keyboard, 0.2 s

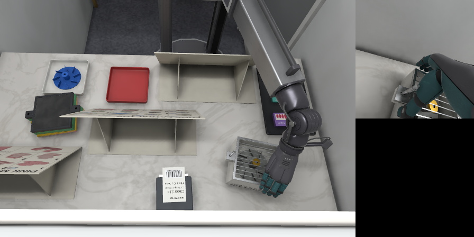R 350 790 138, 12 99 -1, -39 3 -92, 93, tips 15 -15 119, 21 109 116, 3 110 120, -12 111 117, -28 106 95. Base. Camera 902, 2 92 40, 100 -3 0

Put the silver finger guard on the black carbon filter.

> thumb 1 5 3 index 0 -6 3 middle 1 -5 3 ring 0 -6 2 little 0 -8 4
